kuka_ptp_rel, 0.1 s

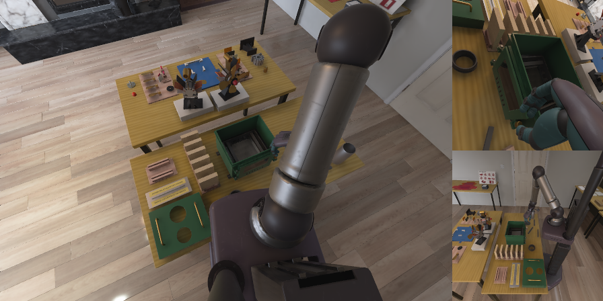R joints 25 41 -17 122 -115 -42 25, 343 -146 241, -9 -16 -98, 51 84 -19, 19, tips 15 30 125, 24 64 125, 6 64 125, -10 40 66, -21 39 60. Torso joints 834. Base. Camera 6 144 981, 46 -7 -88, -14 -99 0

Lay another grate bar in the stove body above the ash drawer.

PTP_REL {A1 5.09, A2 2.65, A3 0.67, A4 1.02, A5 5.19, A6 -0.33, A7 -5.42}
GRIP(18.6)
